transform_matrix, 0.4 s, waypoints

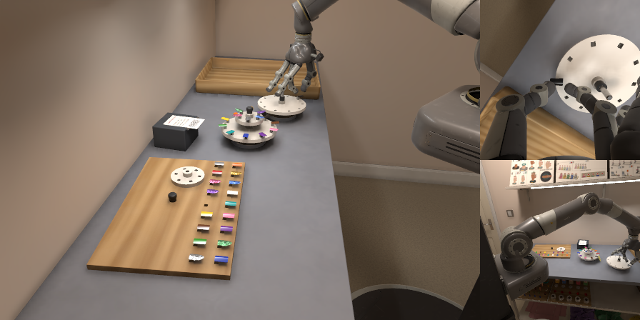R 758 -236 101, 0 -4 -100, 19 98 -4, 15, tips 0 -20 176, 30 124 157, 0 18 178, -30 122 160. Base. Camera -113 880 580, 63 -59 -50, -67 -74 2
matrix: -0.982 0.189 -0.003 0.758 0.189 0.981 -0.042 -0.236 -0.005 -0.042 -0.999 0.101; gripper: 0.015; thumb: 0.000 -0.020 0.176; index: 0.030 0.124 0.157; middle: 0.000 0.018 0.178; ring: -0.030 0.122 0.160
base: 0.000 0.000 0.000

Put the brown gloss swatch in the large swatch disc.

matrix: -0.967 0.256 -0.006 0.722 0.256 0.966 -0.026 -0.157 -0.001 -0.026 -1.000 0.134; index: 0.030 0.125 0.157; ring: -0.030 0.126 0.155
